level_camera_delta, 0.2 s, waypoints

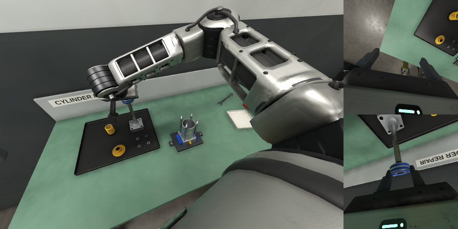R -185 284 389, -13 71 70, -98 0 -18, 47. L -409 225 77, 0 100 0, 84 0 54, 110. Base. Head -33 45. Camera 478, 0 71 71, 100 0 0

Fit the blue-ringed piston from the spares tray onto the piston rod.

R500505500500500501490 L501500501 B500500500 E501500
